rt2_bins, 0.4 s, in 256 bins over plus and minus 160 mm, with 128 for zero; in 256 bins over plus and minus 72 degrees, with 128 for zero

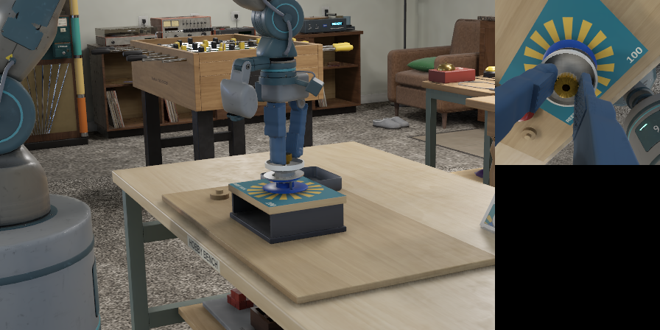R 520 -18 144, -1 0 -100, -92 -39 1, 24. Camera -70 -1352 460, 36 91 -22, 93 -37 -4

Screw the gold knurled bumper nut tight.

0 128 136 128 127 128 37 255
